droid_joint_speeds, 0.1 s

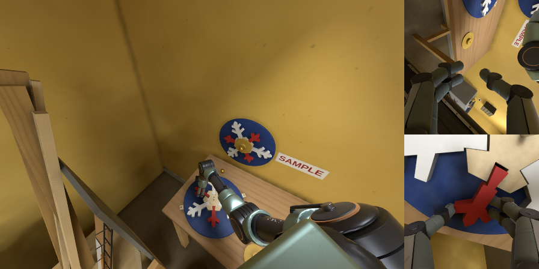R joints 21 2 62 9 -79 -151, 536 -223 874, 6 13 -99, -86 51 1, 48, tips 0 -33 145, 12 32 146, -12 33 146. L joints -49 -1 141 -123 94 -69, 156 36 1089, -4 -85 -53, 34 -51 79, 25, tips 0 21 145, 12 -20 147, -12 -20 147. Torso joints 917. Base. Head -26 39. Camera 129 -37 1690, 70 -34 -63, -44 -90 0

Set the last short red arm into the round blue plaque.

[0.03, 0.00, -0.12, 0.00, 0.09, -0.01, 0.73, 0.000, 0.000, 0.000, 0.000, 0.000, 0.000, 0.000, 0.000, 0.000, 0.00, 0.00, 0.00, 0.00, 0.00, 0.00, 0.80, 0.000, 0.000, 0.000, 0.000, 0.000, 0.000, 0.000, 0.000, 0.000, 0.000, 0.000, 0.000, 0.00, 0.00, 0.00]
